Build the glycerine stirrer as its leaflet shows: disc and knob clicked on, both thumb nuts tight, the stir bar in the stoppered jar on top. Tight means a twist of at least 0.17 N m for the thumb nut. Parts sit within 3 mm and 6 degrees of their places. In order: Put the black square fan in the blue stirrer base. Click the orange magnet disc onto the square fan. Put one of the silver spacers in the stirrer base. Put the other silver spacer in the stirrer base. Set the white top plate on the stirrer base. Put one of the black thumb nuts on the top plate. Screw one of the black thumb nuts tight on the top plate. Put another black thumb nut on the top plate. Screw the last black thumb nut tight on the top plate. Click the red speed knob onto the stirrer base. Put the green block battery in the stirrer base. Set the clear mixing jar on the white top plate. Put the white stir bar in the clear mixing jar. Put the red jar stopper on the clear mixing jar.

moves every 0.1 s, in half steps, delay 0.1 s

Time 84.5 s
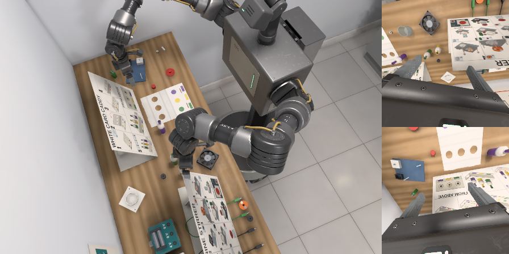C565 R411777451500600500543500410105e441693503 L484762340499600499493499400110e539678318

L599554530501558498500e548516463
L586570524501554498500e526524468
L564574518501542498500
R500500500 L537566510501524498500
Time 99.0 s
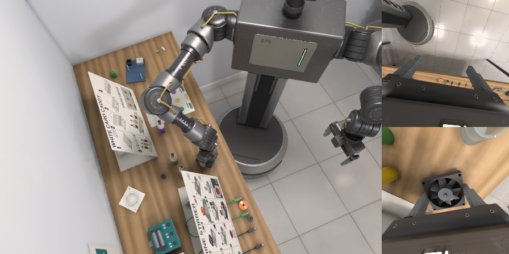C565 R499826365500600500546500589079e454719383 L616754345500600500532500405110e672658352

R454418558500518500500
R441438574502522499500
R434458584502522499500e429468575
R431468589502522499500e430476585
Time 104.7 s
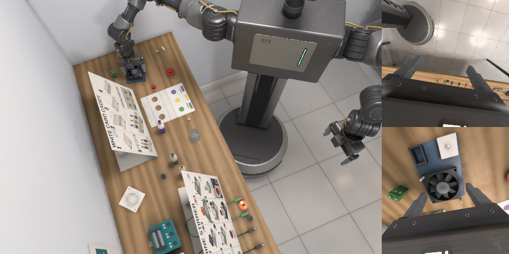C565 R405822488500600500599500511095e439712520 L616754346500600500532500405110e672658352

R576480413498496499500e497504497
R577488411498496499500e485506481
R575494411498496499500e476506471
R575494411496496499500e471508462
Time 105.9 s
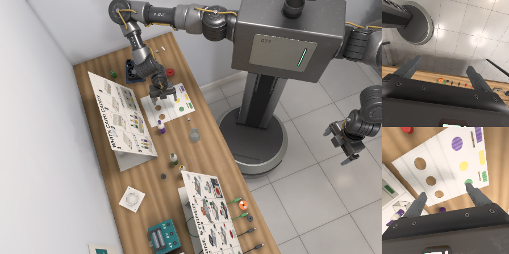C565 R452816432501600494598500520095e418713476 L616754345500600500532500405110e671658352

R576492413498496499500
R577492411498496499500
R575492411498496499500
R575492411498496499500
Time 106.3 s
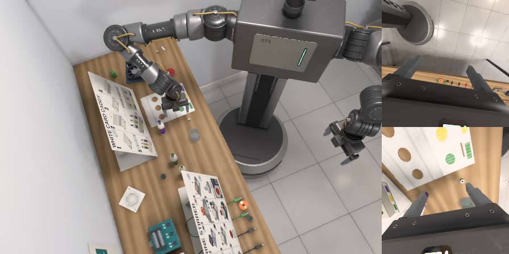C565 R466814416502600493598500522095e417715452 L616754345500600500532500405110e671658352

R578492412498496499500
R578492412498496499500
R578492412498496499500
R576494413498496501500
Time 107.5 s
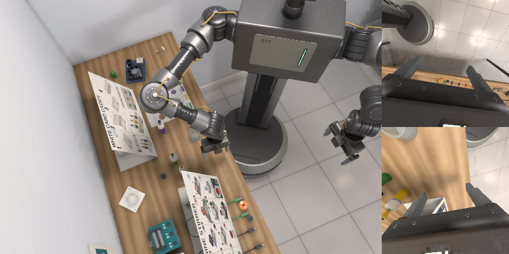C565 R511812361504599489595500530095e454716383 L616754345500600500532500405110e672658352

R562502400498496499500
R558504401496496499500
R558506399496496499500
R553508398496496499500e584506465
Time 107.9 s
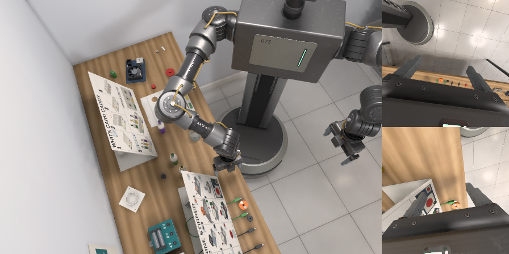C565 R523812341505599487595500533095e469717374 L616754345500600500532500405110e672658352

R551510397496496499500e589504468
R548514396496496499500e594510472
R547520398496498499500e598522479
R536526413496498499500e593526485
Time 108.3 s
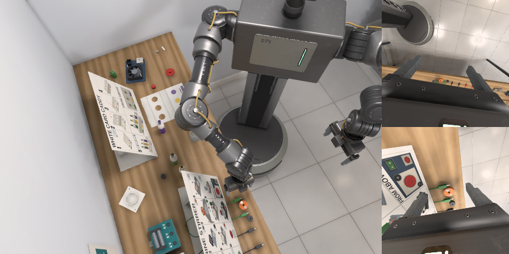C565 R535815317506599486594499535095e492720366 L616754345500600500532500405110e671658352

R526532437496498499500
R511524464
R503514487
hold
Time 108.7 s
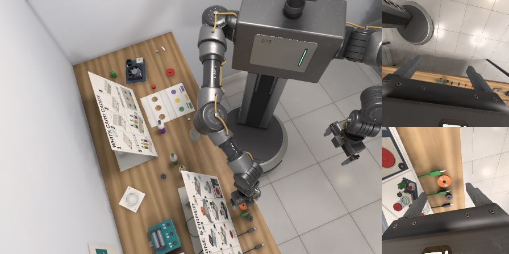C565 R539820308507599484593499536095e503724365 L616754345500600500532500405110e671658352

hold
hold
R500516500500500500461
R500532500
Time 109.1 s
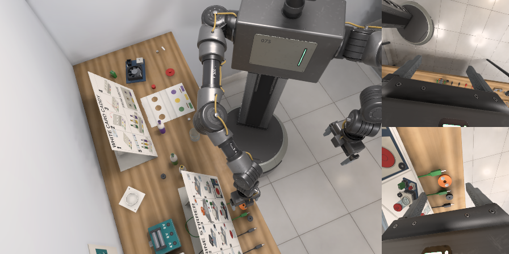C565 R539821308506598484593500536095e503725365 L616754345500600500532500405110e672658352

R499544502
R499544502
R499538502
R501530502
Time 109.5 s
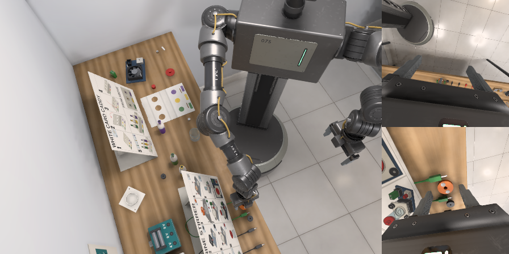C565 R538829309507599484593500536057e506730366 L616754345500600500532500405110e672658352

R501518502
hold
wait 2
R500500500500500500460
R500500500500500500460
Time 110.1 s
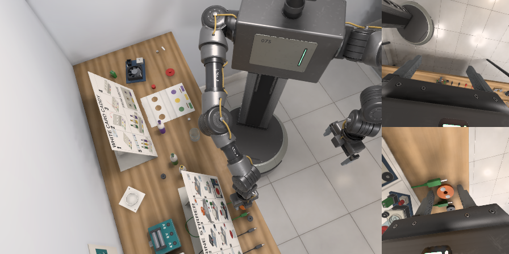C565 R539832309507598484593500536056e507733367 L616754345500600500532500405110e672658352

R500500500500500500460
R500500500500500500460
hold
hold
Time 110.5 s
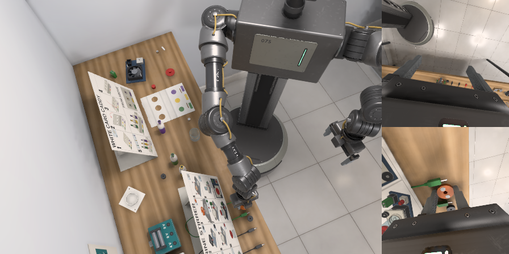C565 R539832309507598484593500536038e508733367 L616754345500600500532500405110e672658352

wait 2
R495476505
R487452514
R469440538e412444497
R450446568
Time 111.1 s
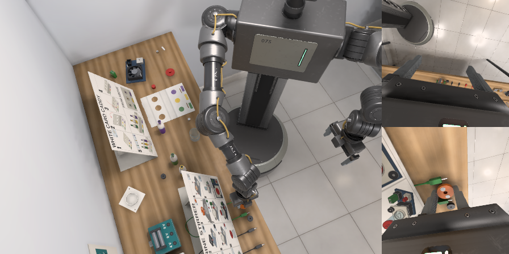C565 R537826311506598484593500536038e498727366 L616754345500600500532500405110e672658352

R436456586
R429464590
R430476592
R430480592e403474539
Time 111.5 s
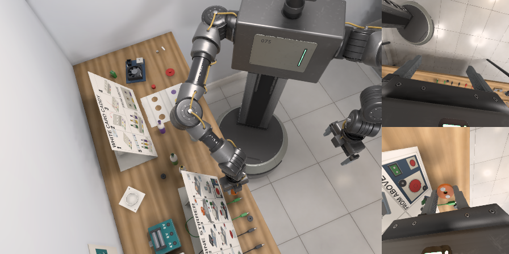C565 R526818325506598483593500536038e479721370 L616754345500600500532500405110e672658352

R430482594e408476544
R428484594
R428488594
R428492594
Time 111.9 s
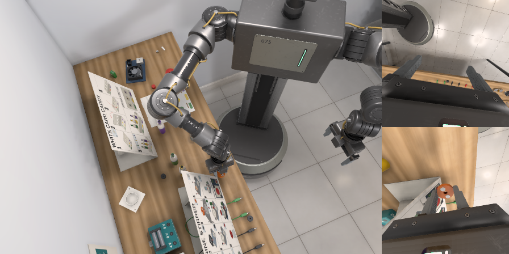C565 R512814344506598483593500536038e459717379 L616754345500600500532500405110e672658352

R429494596
R428492594e424488572
R428492594
R430494594
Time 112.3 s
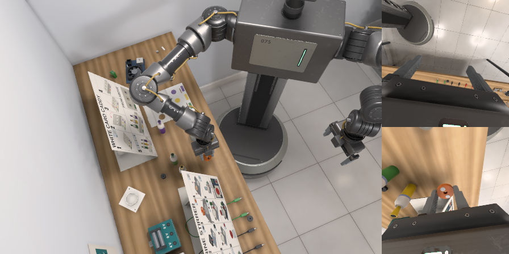C565 R498812363507598484593500536038e442715393 L616754345500600500532500405110e672658352

R430496594
R430496592
R428496592
R430496592
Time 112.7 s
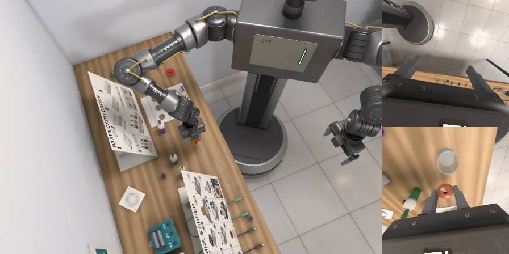C565 R482811384507598484593500536038e425715420 L616754345500600500532500405110e672658352

R430498594e452490635
R430498594
R430498594
R430498592
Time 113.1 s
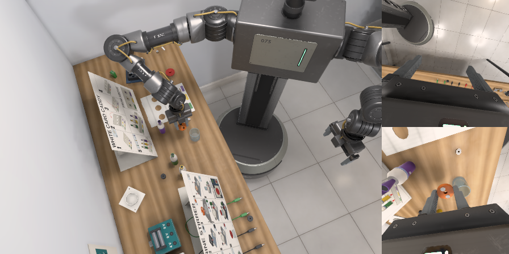C565 R469811401507598484593500536038e418713441 L616754345500600500532500405110e672658352

R430498592
R430498592
R430498594501500502500
R430498594
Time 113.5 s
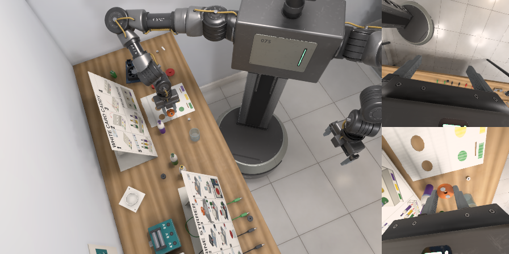C565 R455810420507598484593500536038e418712475 L616754345500600500532500405110e672658352

R430498592e550498636
R428500592e554496622
R430500592e556496607
R428500594
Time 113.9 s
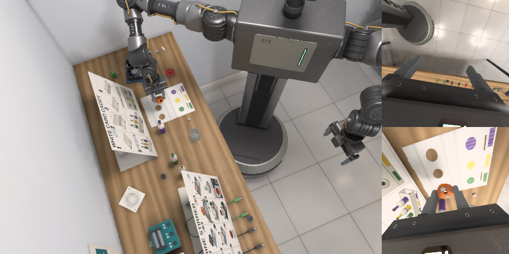C565 R440810438506598484593500536038e427711503 L616754345500600500532500405110e672658352

R428500592
R430500592
R430500592
R430502592e531490537
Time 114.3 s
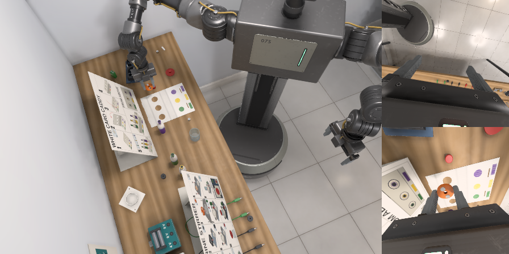C565 R424810460506598484593500536038e439707520 L616754345500600500532500405110e672658352

R428504594e524492527
R430508592e515496517
R432516591
R436526584
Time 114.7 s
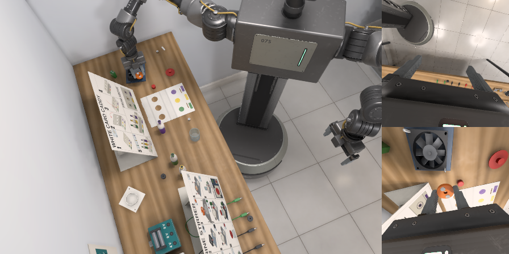C565 R410811479506598484593500536038e442706524 L616754346500600500532500405110e672658352

R454536560
R472540535
R489528513
hold
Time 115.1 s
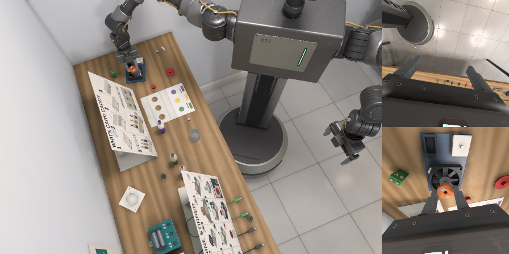C565 R402818490506598484593500536038e441709522 L616754346500600500532500405110e672658352

hold
R502498499500498500500
hold
hold
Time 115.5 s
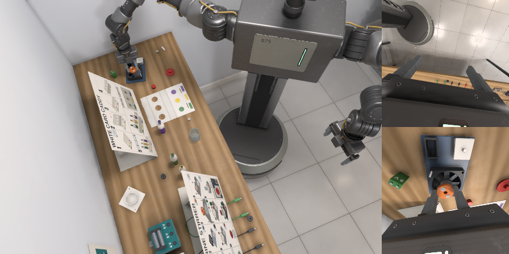C565 R402819490506599484593500537038e440709521 L616754345500600500532500405110e672658352

R502510501
R507520504500502500500
R505522505
R503518503
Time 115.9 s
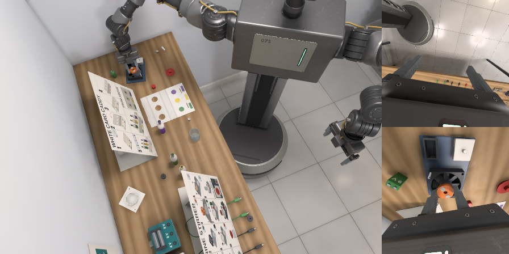C565 R402821491506599484593500536038e440711521 L616754345500600500532500405110e672658352

R500516500
R500516500
hold
R500512500
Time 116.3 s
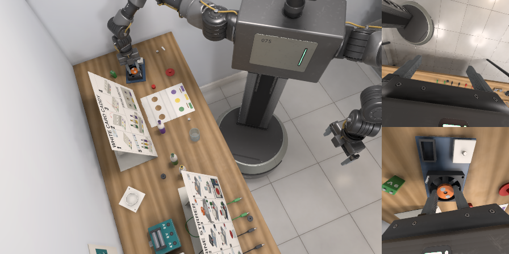C565 R403823491506598484593500536038e440712521 L616754345500600500532500405110e671658352

hold
hold
R500506500
R500502500
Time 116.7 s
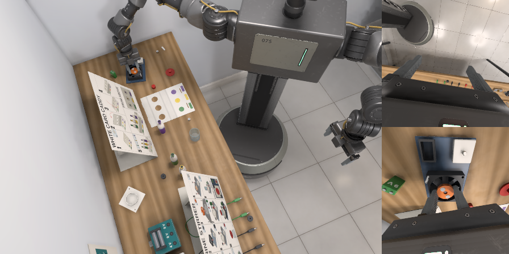C565 R403824491506598484593500536038e440712521 L616754345500600500532500405110e671658352

R500496500
R500492500
hold
R499494498
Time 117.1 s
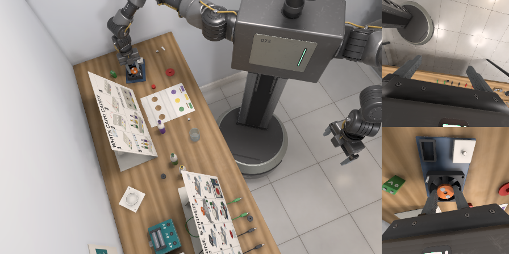C565 R402823491506599484593500536038e440711521 L616754346500600500532500405110e672658352

hold
hold
hold
R500504500
R500508500
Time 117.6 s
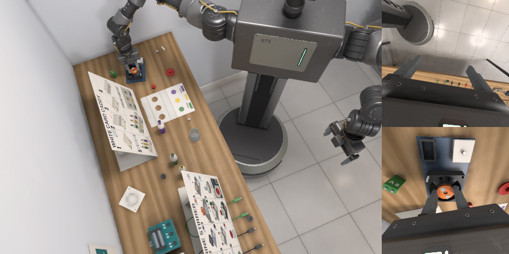C565 R402823491506599484593500536038e440711521 L616754346500600500532500405110e671658352

hold
hold
hold
R500500500500500500514
hold
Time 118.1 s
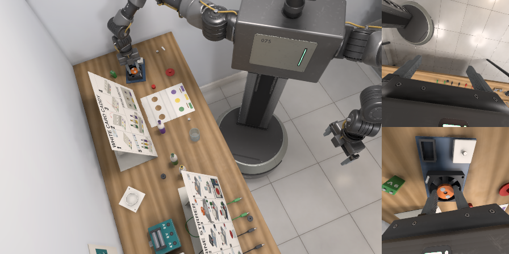C565 R402824491506599484593500536038e440712521 L616754345500600500532500405110e671658352

hold
hold
hold
hold
R502486501
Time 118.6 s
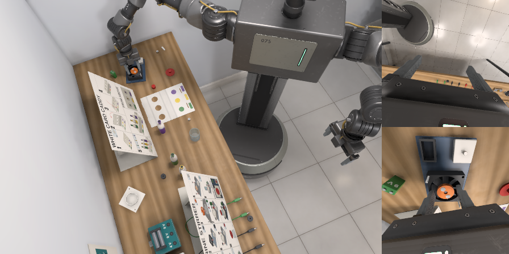C565 R402824491506598484593500536052e440712521 L616754345500600500532500405110e672658352

R503464503e510480514
R516456522502500501500e524472529 Le501500502
R541470553507500502500e541470543
R561488581509500504500e556474553
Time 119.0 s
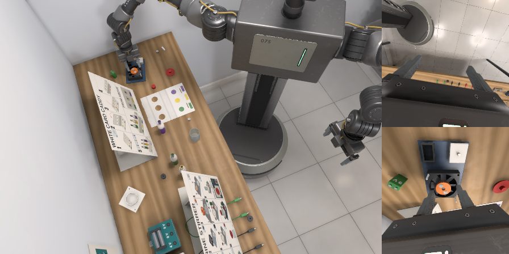C565 R404817494506599485593500536052e442708523 L616754345500600500532500405110e671658352

R569498593509500504500e563478555
R569502593509500504500e561480548
R568502591511500503500e562480545
R568500591511500503500
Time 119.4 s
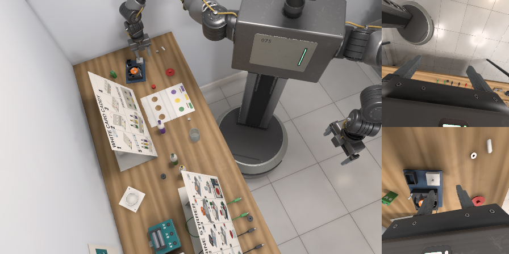C565 R418817512503600492593500536052e454703534 L616754346500600500532500405110e671658352

R567498587511500503500
R557508573509500504500
R533524545
R516530521502500501500
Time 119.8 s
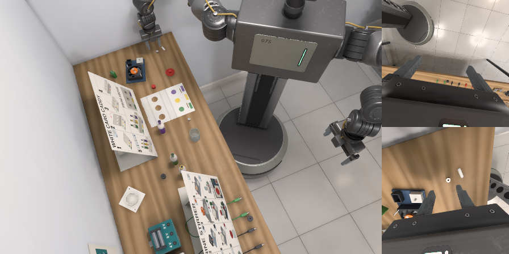C565 R431818528500600499593500536052e466700541 L616754345500600500532500405110e671658352

R504520507
hold
hold
hold
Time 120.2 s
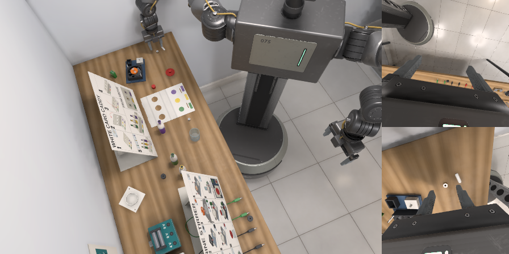C565 R432821529500600500593500536052e468703542 L616754345500600500532500405110e672658352

hold
hold
R498524499500498500478
R498546499
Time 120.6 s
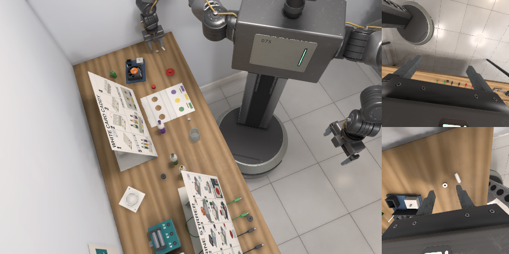C565 R432823530500600500593500536052e468704542 L616754345500600500532500405110e672658352

R498556499
R498548501502500499500
R500530500
hold
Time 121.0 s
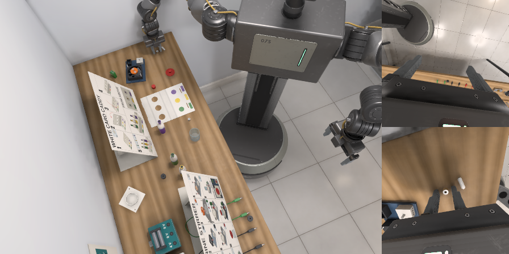C565 R431832529500600500593500537030e466711541 L616754346500600500532500405110e672658352

hold
hold
hold
R500500500500500500470
hold
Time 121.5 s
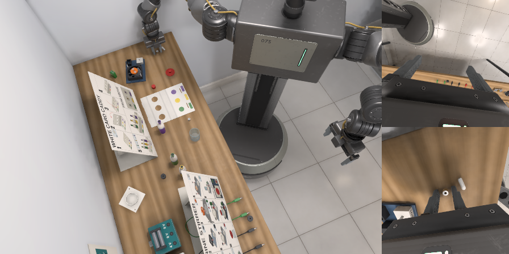C565 R431832529500600501593500537030e465712541 L616754345500600500532500405110e672658352

hold
hold
hold
hold
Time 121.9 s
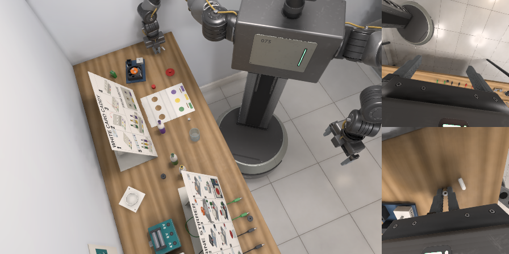C565 R431832529500600501593500537012e465712541 L616754345500600500532500405110e672658352

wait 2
R499474496
R494450485
R481444453e488464493
R467456418e465480478
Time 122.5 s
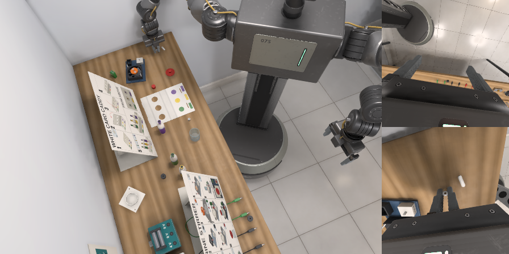C565 R431826527500600501593500537012e465706541 L616754346500600500532500405110e671658352

R457466396
R456472392
R457470394
R456466394498500501500
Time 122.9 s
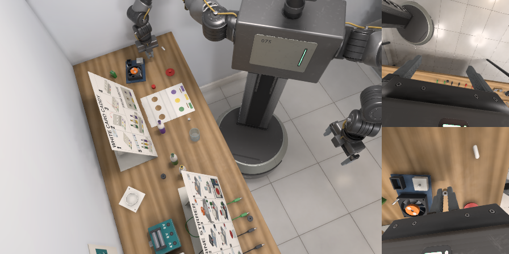C565 R423820510500600501593500537012e456704535 L616754345500600500532500405110e672658352

R459462395e446496453
R463464402e449500452
R470492429
R483522461
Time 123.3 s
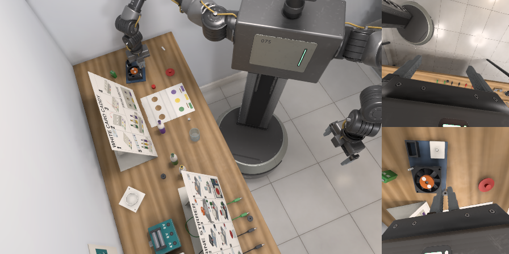C565 R415812488500600500593500537012e444703525 L616754346500600500532500405110e672658352

R492526486
hold
hold
hold
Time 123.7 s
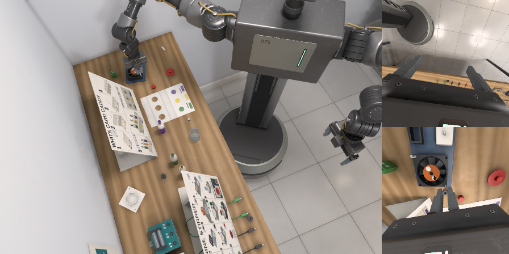C565 R412816483500600500593500537012e440706521 L616754345500600500532500405110e672658352

hold
hold
R498512499
R498522499
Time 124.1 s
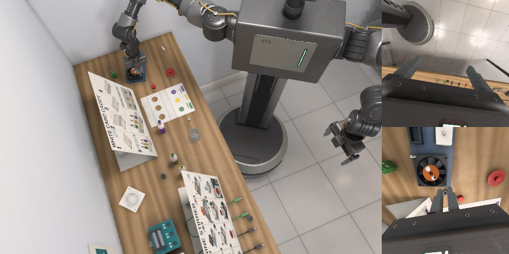C565 R413816483500600500593500537012e440706521 L616754345500600500532500405110e672658352

R498526499
R500526500
R500528500
R500526500
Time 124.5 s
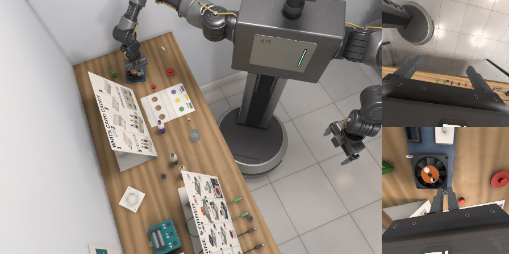C565 R412821483500600500593500537012e438708518 L616754345500600500532500405110e672658352

R500518500
hold
hold
R500502500500500500518
